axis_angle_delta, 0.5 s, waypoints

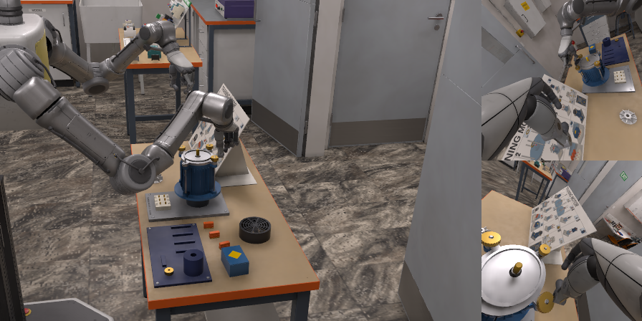R 667 -6 192, 0 0 -100, 49 87 0, 11, tips 17 33 121, 17 74 123, 7 47 80, -11 44 71. L 564 320 308, 0 0 -100, -63 78 1, 18, tips 16 -27 122, 17 -75 123, 7 -47 80, -11 -43 71. Base. Camera 335 -1644 963, 21 88 -43, 98 -22 4

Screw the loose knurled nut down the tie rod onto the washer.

right position: -2.2 -4.0 -0.2; rotation: 0.17 0.74 -0.65 0.4; gripper: 2.1; thumb: -0.1 -1.0 0.1; index: 0.0 0.0 0.0; middle: 0.0 0.0 0.0; ring: 0.0 0.0 0.0
left position: 0.0 -0.1 0.0; thumb: 0.0 0.0 0.0; index: 0.0 0.0 0.0; middle: 0.0 0.0 0.0; ring: 0.0 0.0 0.0
base: 0.0 0.0 0.0
